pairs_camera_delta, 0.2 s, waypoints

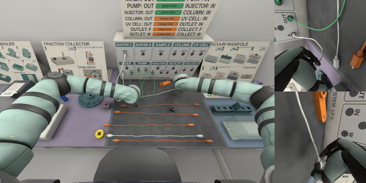R 343 -33 664, 71 43 55, -13 -69 71, 4, tips 15 27 90, 15 49 91, 5 37 55. L -141 37 602, -71 49 51, -3 70 -72, 14, tips 14 -21 91, 14 -58 92, 5 -36 62. Base. Head 0 46. Camera 1390, 0 -62 -78

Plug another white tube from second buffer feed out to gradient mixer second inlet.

R: position x=+0 y=+0 z=+0 grip=-4 thumb thumb_x=+0 thumb_y=+3 thumb_z=-1 index index_x=+0 index_y=-3 index_z=-2 middle middle_x=+0 middle_y=+0 middle_z=+0 | L: position x=+0 y=+0 z=+1 rotation rx=+0.0 ry=-0.3 rz=-0.4 grip=+1 thumb thumb_x=+0 thumb_y=+0 thumb_z=+0 index index_x=+0 index_y=+0 index_z=+0 middle middle_x=+0 middle_y=+0 middle_z=-1 | base forward=+0 left=+0 turn_left=+0.0
